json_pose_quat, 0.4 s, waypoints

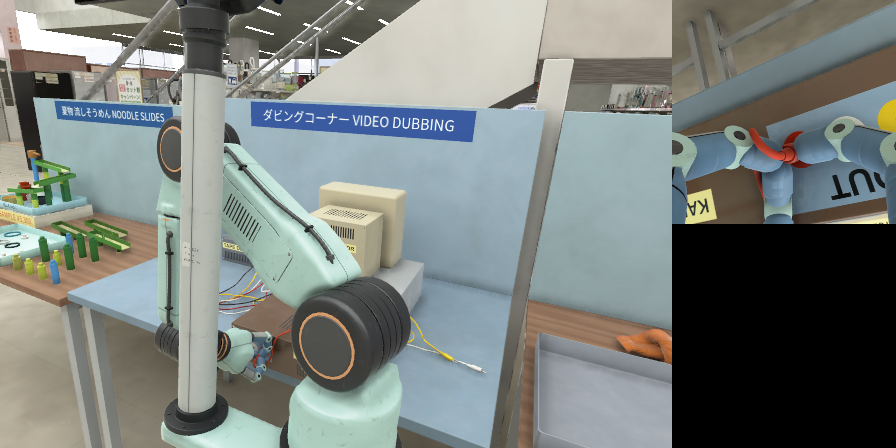R 222 318 45, 80 -13 -59, 55 56 62, 6, tips 0 -9 131, 14 8 134, -8 0 130. Base. Camera -441 -168 622, 87 40 -29, 43 -90 4
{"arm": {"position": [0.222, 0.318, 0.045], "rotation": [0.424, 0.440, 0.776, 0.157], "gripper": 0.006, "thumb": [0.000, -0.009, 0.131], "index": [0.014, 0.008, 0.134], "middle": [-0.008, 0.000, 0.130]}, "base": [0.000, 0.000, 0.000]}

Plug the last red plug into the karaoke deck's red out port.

{"arm": {"position": [0.214, 0.316, 0.051], "rotation": [0.425, 0.442, 0.774, 0.157], "gripper": 0.026, "thumb": [0.000, -0.021, 0.133], "index": [0.018, 0.011, 0.132], "middle": [-0.018, 0.010, 0.133]}}
